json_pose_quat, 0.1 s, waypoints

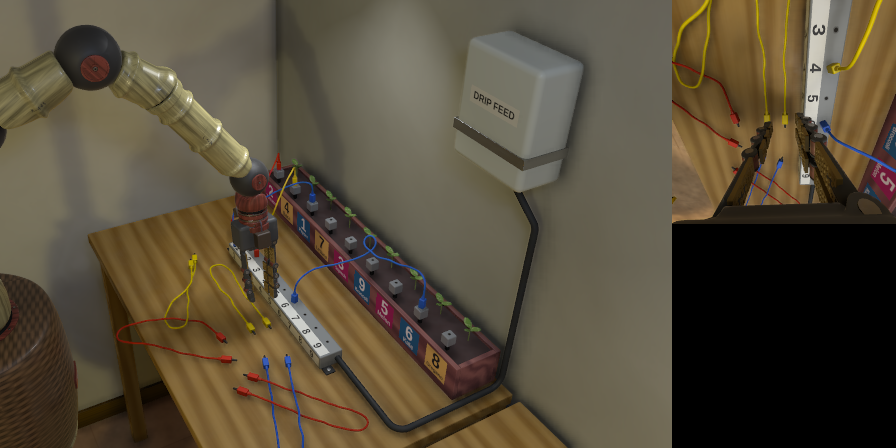R 620 58 90, 3 -14 -99, 97 24 0, 37. Base. Camera 344 -1210 1141, 28 78 -56, 95 -31 3
{"arm": {"position": [0.620, 0.058, 0.090], "rotation": [0.055, 0.613, 0.787, -0.045], "gripper": 0.037}, "base": [0.000, 0.000, 0.000]}

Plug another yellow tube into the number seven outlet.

{"arm": {"position": [0.620, 0.058, 0.084]}}
